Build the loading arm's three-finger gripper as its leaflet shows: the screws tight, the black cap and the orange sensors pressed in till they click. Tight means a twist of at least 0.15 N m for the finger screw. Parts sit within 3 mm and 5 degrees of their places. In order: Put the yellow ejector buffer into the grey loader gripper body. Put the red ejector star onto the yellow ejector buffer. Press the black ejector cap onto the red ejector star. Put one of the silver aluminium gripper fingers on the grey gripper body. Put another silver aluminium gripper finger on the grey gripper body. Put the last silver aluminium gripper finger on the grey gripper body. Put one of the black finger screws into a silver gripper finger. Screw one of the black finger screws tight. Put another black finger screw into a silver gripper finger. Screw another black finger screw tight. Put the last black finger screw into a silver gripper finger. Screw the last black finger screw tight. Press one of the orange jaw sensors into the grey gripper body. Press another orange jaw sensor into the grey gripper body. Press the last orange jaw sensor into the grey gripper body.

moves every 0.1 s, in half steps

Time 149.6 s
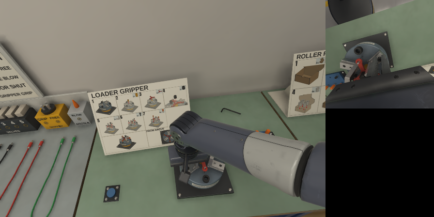C546 R507641309500600500400500501012e557540256

R501498499501612501500
R501498499500612500500
R501498499500612500500
R501498499500612500500
R501498499503612500500
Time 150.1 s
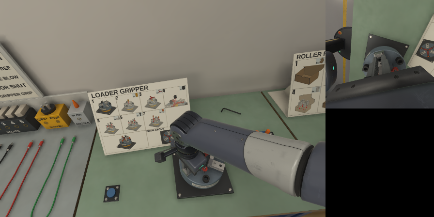C546 R507641309500600499451500587012e557540256

R501498499503612500500
R501498499500612500500
R501498499500612500500
R501498499501606501500
R501498499501566501500
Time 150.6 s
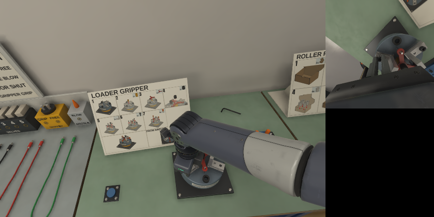C546 R507641309500600500542500591012e557540256

R501496499500524500500
hold
hold
R501496499500452500510
R501496499500406500505
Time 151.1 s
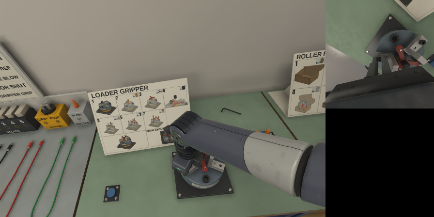C546 R507640309500600500547500588017e557540256

R504498499499390501500
R504500499499388501500
R503500500500386500500
R501498499500386500500
R501498499499388501500
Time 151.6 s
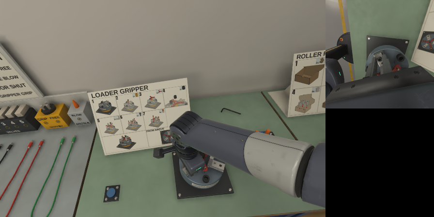C546 R507640309500600500447500585017e557540255

R503498500499388501500
R503500500500388500500
R503500497500388500500
R503498497500386500500
R503498500500388500500
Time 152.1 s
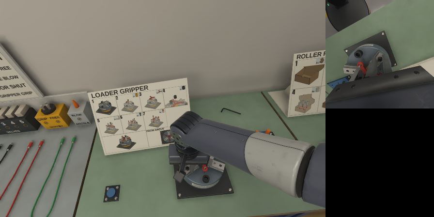C546 R507640309500600500400500496017e558540255

R503498500500388500500
R501500499500388500500
R501498499500388500500
R501498499499388499500
R503498500499388499500
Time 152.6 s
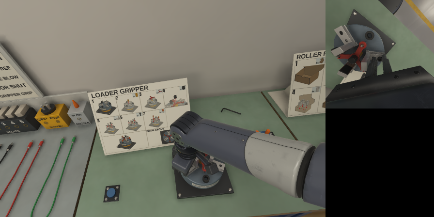C546 R507640309500600500454500411017e558540255

R503500500499388501500
R503498500499388501500
R503498497500386500500
R501498499500388500500
R501498499500388500500
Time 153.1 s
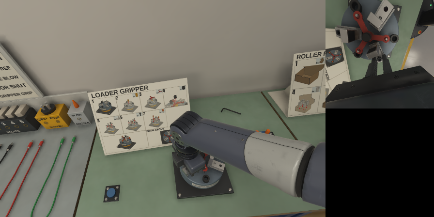C546 R507640309500600500554500416017e557540255

R503500500500388500500
R501500499500388500500
R501498499500388500500
R503498500499386501500
R504498499499388501500
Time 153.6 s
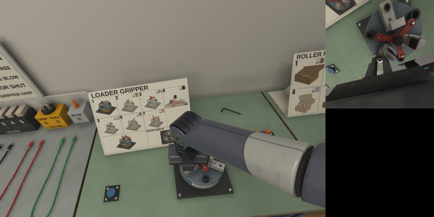C546 R507640309500600500600500506017e557540256

R503498500500404500483
R501498499500482500500
R501500499500566500500
R503500497501604501500
R501498499501610501500
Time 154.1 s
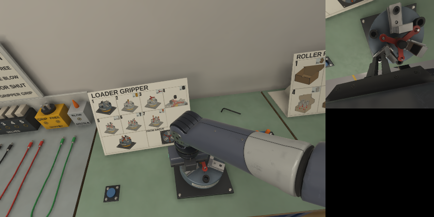C546 R507640309500600500600500502012e558540255

R501498499500614500500
R501498499500614500500
R501498499500612500500
R501498499500612500500
R501498499500612500500
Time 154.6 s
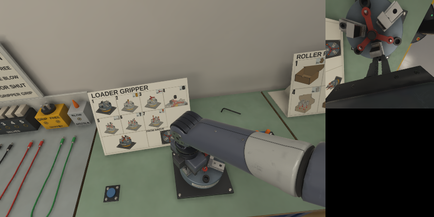C546 R507640309500600500551500414012e558540255

R501498499500612500500
R501498499500612500500
R501498499500612500500
R501498499501614499500
R501498499501612499500
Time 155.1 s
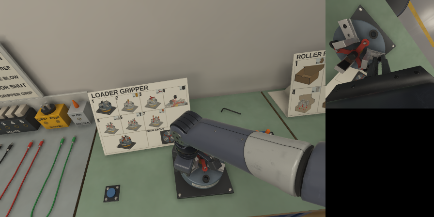C546 R507640309500600500450500413012e557540256

R501498499501612501500
R501498499501612501500
R503498500501614501500
R503498500500612500500
R503498500500614500500
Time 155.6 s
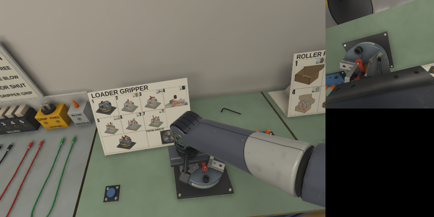C546 R507641309500600500400500500012e557540256

R501498499501612501500
R501498499503612500500
R501498499501614499500
R503498500500614500500
R503498500501612501500
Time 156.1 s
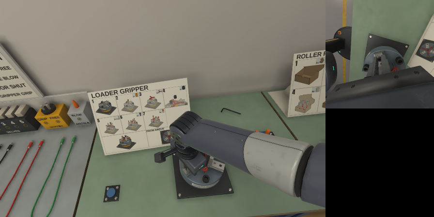C546 R507641309500600500451500587012e557540256

R503498500501612501500
R503498500500612500500
R501498499500612500500
R501498499501606499500
R501496499501568499500
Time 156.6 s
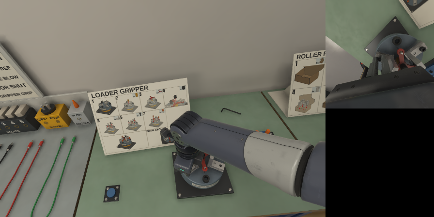C546 R507641309500600500541500591012e557540256

hold
hold
R504496499501500501500
hold
hold
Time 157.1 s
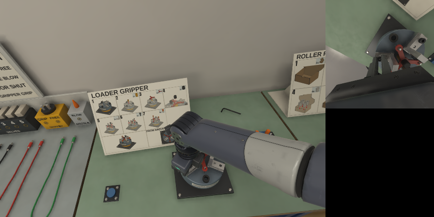C546 R507641309500600500558500581012e558540255

R503496497500454500510
R501496499499406499505
R501498499499388499500
R503500500500388500500
R504500499499386501500
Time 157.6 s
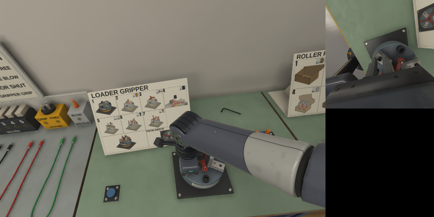C546 R507640309500600500486500599017e558540255

R501498499499388501500
R501500499500388500500
R501498499500388500500
R503498500500388500500
R503498500500388500500
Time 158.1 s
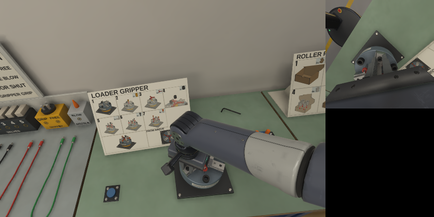C546 R507640309500600500407500537017e558540255

R503500497500388500500
R501498499499386499500
R501498499499386499500
R503500500499388501500
R503498500499390501500
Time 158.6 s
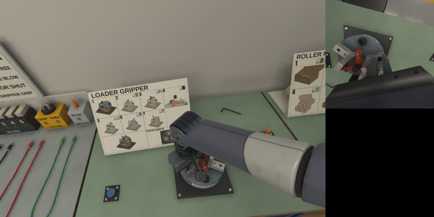C546 R507640309500600500422500438017e558540255

R503498500500388500500
R501498499500386500500
R503498497500386500500
R501498499500388500500
R501500499500388500500
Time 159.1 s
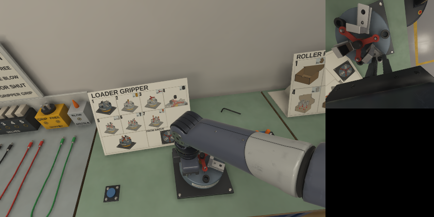C546 R507640309500600500515500401017e558540255

R503500500500388500500
R503498500500386500500
R503498500500388500500
R501498499500388500500
R503498497500388500500
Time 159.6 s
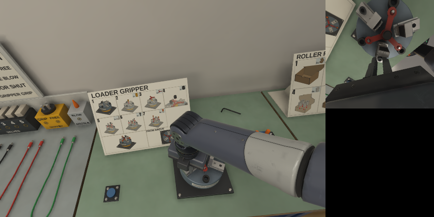C546 R507640309500600500594500465017e558540255

R503498497499388501500
R503498500499386501500
R503500500500404500483
R501500499500482500500
R501498499500564500500
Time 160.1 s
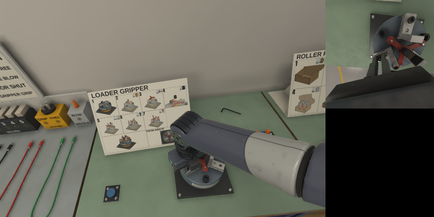C546 R507640309500600500592500539013e558540255

R503498500500604500500
R503498500501612499500
R503498500501614499500
R503498500500614500500
R503498500501612501500
